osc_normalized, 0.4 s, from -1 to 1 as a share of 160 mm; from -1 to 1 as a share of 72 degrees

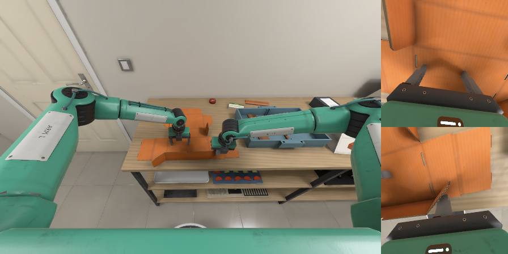R 512 -150 907, 12 8 -99, 0 -100 -8, 0. L 600 61 875, 0 0 -100, 1 -100 0, 90. Base. Head 0 46. Camera 134 -1 1495, 70 0 -72, 0 -100 0

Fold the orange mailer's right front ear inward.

[0.114, 0.291, 0.034, 0.083, 0.147, 0.016, 0.97, -0.001, -0.002, 0.001, 0.000, 0.000, 0.000, -0.64, 0.000, 0.000, -0.001, 0.000, 0.000]
